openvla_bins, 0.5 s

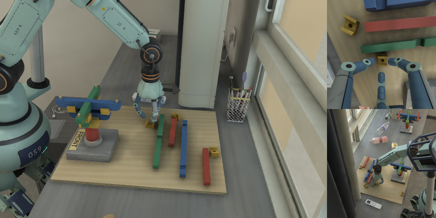R -47 23 1083, -2 84 54, -65 40 -64, 36, tips 0 -26 147, 22 13 146, -23 13 146. Base. Camera 1466, 3 -84 -54

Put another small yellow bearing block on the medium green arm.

128 150 141 129 128 130 72 128 126 128 130 128 129 126 129 129 128 128 128
